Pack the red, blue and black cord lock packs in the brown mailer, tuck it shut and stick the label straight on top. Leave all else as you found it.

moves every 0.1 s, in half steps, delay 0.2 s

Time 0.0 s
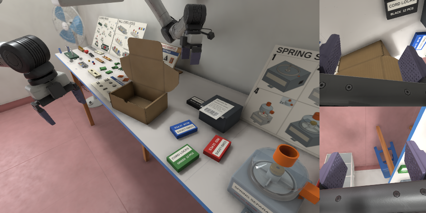C536 R428573347517598502558488580094e342527372 L532567428493599489526491404094e516550507

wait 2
L504504495499504498500
L507510485495510496500e493504493
L511518478493518493500e485508486
L514524471491524491500e480510482
L519530467491532487500e478510479
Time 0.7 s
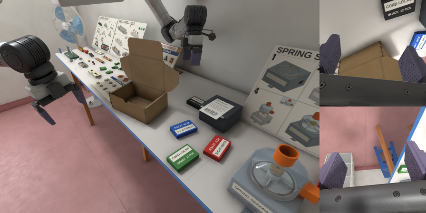C536 R428573347517598502558488580094e342527372 L533569425495599486519487403094e514551506

L521534461490536482500e474512474
L522540458491542480500e471512472
L520542459494546477500e469512470
L520544459494550475500e467510470
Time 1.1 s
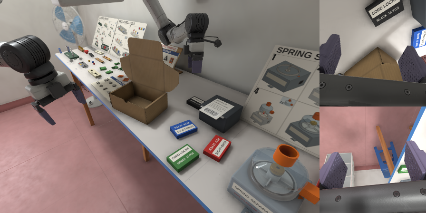C536 R428573347517599502558488580094e342527372 L537576418501598481492481402094e510553500

L519546460498550472500e465510468
L515546465501550473500e467508470
L510544469503550473500e468508471
L508538473504546475500e470506475
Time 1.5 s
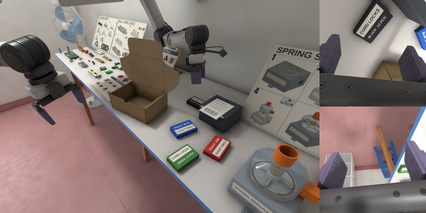C536 R428573347517599502558488580094e342527372 L541585410511597477455484412094e503555494

L506534477504540478500e472506478
L502528482505534482500e477504482
L500522486505526487500e482502485
L499512491503518491500e489502491
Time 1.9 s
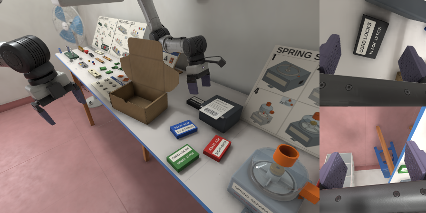C536 R428573347517599502558488580094e342527372 L542593405519595475430496429094e497556489

L501506494
hold
L500500500
hold
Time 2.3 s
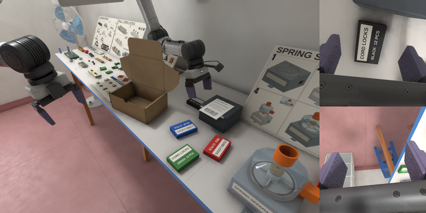C536 R428573347517598502558488580094e342527372 L542595403521595475424500435094e496556488

hold
L501522502500500500486
L501544502502502499482
L500554503
L498550501
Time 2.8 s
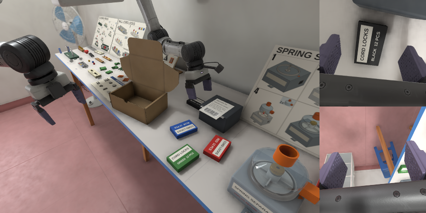C536 R428573347517598502558488580094e342527372 L542597403521595475424500435094e496556488

L500546500
L500540500
L500524500
hold
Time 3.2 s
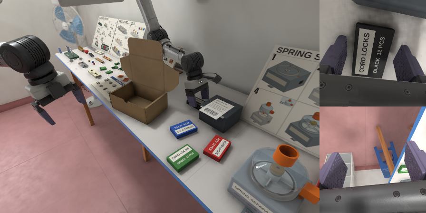C536 R428573347517599502558488580094e342527372 L542609404521595476424501436076e495556487

hold
L500500500500500500466
L500500500
hold
hold
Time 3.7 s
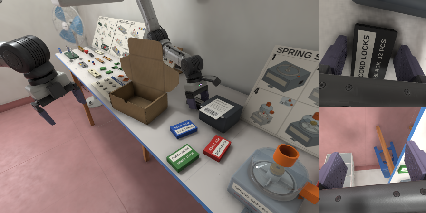C536 R428573347517598502558488580094e342527372 L542610404521595476424501436076e495556487

hold
hold
hold
hold
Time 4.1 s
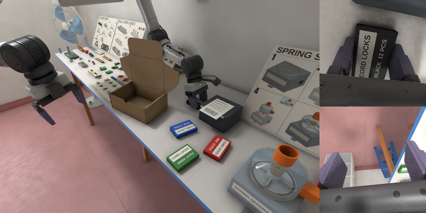C536 R428573347517598502558488580094e342527372 L542610404521595476424501436054e495556487

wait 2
L500476500
L501450502
L503426505
L507414510
L512406514498500501500
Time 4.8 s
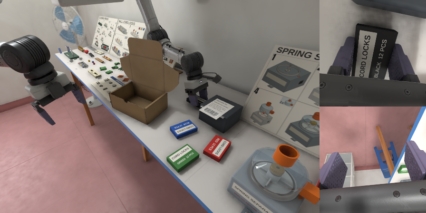C536 R428573347517598502558488580094e342527372 L542603404521595476424501436054e496556488

L515406519
L515414519
L510428515501498502500
L506458508
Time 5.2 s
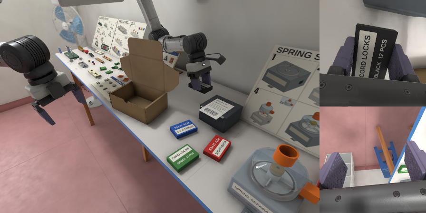C536 R428573347517598502558488580094e342527372 L545584407521594475424500436054e499556490

L504484502
hold
hold
hold
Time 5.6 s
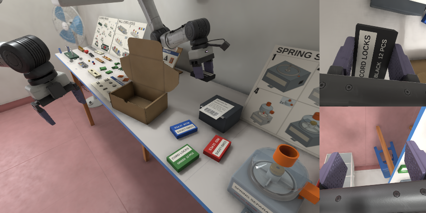C536 R428573347517598502558488580094e342527372 L546576408521595475424499435054e500555490

B506500500
B518500500
B531501500
B543501500
B553501500
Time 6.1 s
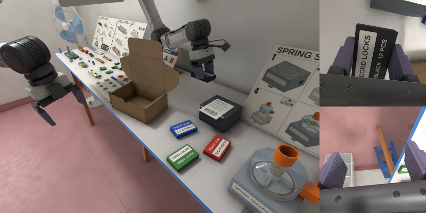C536 R430574345517599502558488580094e346527367 L548577406520595475424499435054e504555485

B560501499
B565501499
B568501500
B567502500
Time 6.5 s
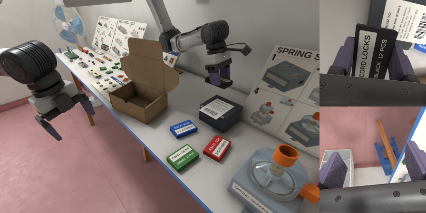C536 R444573327517598502558488580094e361527349 L562577388521595475424499435054e520555467

B564502500
B558501499
B550501499
B540501500
